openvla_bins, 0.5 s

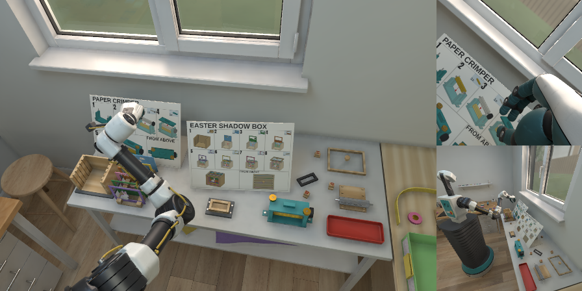R -315 -85 1201, -1 34 94, -7 -94 34, 13, tips 15 33 124, 24 61 125, 6 60 126, -10 40 67, -22 39 60. Base. Camera 1202, -7 -63 -78

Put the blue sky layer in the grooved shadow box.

74 204 143 93 157 157 34 128 128 128 128 128 128 128 128 128 128 128 128 128 128 128 128 128 128
